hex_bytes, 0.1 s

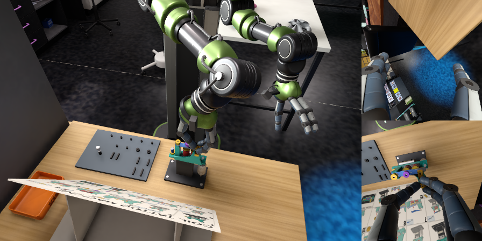R 48 492 385, 4 100 -3, 94 -5 -33, 0, tips 0 -11 145, 12 5 146, -12 8 147. L 343 525 480, 20 72 -66, -21 69 69, 126, tips 0 75 145, 12 -74 147, -12 -74 147. Base. Camera 1533, 1 72 69, 100 -1 0

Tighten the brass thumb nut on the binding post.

800800800800800800F828007EE802800812802800815803800800800800800800000800800800800800800800800800800800800
